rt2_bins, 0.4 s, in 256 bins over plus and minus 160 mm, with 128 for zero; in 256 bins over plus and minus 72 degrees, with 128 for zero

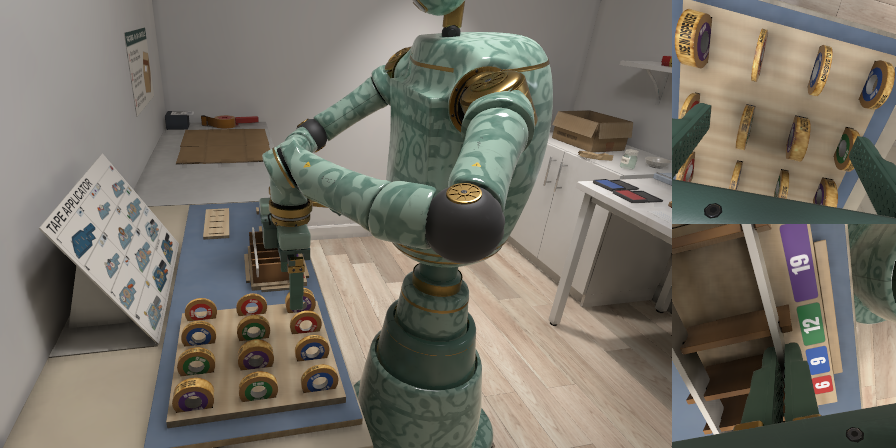R 390 -36 77, -1 1 -100, -100 -5 1, 4. L 399 276 171, 0 0 -100, -6 100 0, 110. Base. Camera 448 948 602, -16 -89 -43, -99 17 4

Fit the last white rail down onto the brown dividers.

0 128 128 122 128 128 128 255 128 128 128 128 128 128 0 128 128 128
